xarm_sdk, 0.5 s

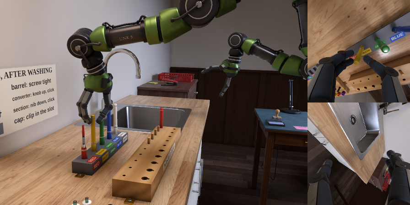R 393 -338 201, 67 -27 -70, 64 -26 72, 126, tips 0 -75 146, 12 74 147, -12 74 147. L 715 303 143, 10 16 -98, -57 -80 -19, 22, tips 0 20 146, 12 -20 147, -12 -19 147. Base. Camera 306 1034 365, 27 -94 -20, -96 -28 2
right.set_servo_cartesian([392.9, -338.2, 201.4, 134.1, -0.2, 67.9])
right.set_gripper_position(850)
right.move_thumb(0.0, -74.9, 145.6)
right.move_index(11.5, 73.7, 146.7)
right.move_middle(-11.5, 73.7, 146.7)
left.set_servo_cartesian([714.5, 302.9, 143.0, -169.2, 0.7, -35.2])
left.set_gripper_position(147)
left.move_thumb(0.0, 19.8, 145.7)
left.move_index(11.5, -19.5, 146.6)
left.move_middle(-11.5, -18.9, 146.8)
base.move(0.0, 0.0, 0.0)

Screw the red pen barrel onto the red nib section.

right.set_servo_cartesian([392.7, -338.1, 201.5, 134.1, -0.3, 67.9])
right.move_index(11.5, 73.6, 146.8)
right.move_middle(-11.5, 73.6, 146.8)
left.set_servo_cartesian([704.2, 282.4, 173.3, -170.8, 0.0, -22.0])
left.set_gripper_position(150)
left.move_thumb(0.0, 19.2, 145.4)
left.move_index(11.5, -19.6, 146.0)
left.move_middle(-11.5, -18.8, 146.8)
base.move(0.1, -0.1, 0.0)
